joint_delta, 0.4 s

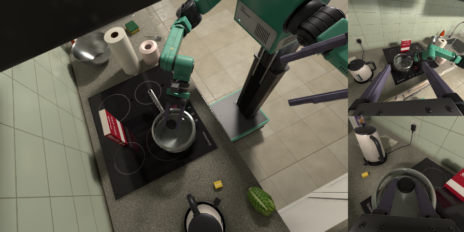R joints 68 6 -66 65 -130 45 13, 596 178 1114, 59 56 -58, 68 -73 0, 41. L joints -31 75 89 102 -63 95 -3, 349 335 1418, 72 -46 -52, -40 -89 23, 80. Torso joints 892. Camera 613 435 1733, -6 -42 -90, -89 44 -14

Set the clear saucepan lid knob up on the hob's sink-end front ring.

R504488508460517485471460 L500499500501500500500500
